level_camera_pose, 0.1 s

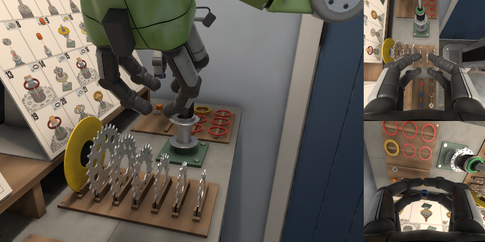R -24 173 621, -2 100 0, -7 0 -100, 0, tips 18 -9 128, 18 5 127, -18 13 130, -18 -13 130. L -22 110 321, 13 85 51, 97 0 -24, 12, tips 18 14 147, 18 -14 146, -18 -14 146, -18 14 146. Base. Camera 300, 1 41 91, 100 -2 0
R494543405498600500493500400000t500500500i500500500m500500500r500500500 L494527330513585551597500476012t500500500i500500500m500500500r500500500 B500500500

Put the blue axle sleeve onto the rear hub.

R498535396500600500493500400000m500493497r500507497
